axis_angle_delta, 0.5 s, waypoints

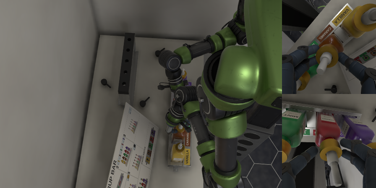R 198 -32 188, -19 -21 -96, 43 -90 11, 41, tips 0 -29 145, 12 28 146, -12 29 147. L 165 139 195, -22 -2 -98, 61 78 -15, 31, tips 0 23 144, 12 -26 146, -12 -24 146. Base. Camera 176 617 1548, 13 -39 -91, -96 -29 -1

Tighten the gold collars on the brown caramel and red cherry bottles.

right position: -0.1 0.0 0.1; rotation: 0.00 0.02 1.00 30.5; gripper: 4.1; thumb: 0.0 0.0 0.0; index: 0.0 0.0 0.0
left position: 0.0 -0.2 0.0; rotation: -0.01 0.00 -1.00 62.6; gripper: 1.5; thumb: 0.0 -1.3 -0.4; index: 0.0 1.3 -0.4; middle: 0.0 1.1 -0.3
base: 0.0 0.0 0.0
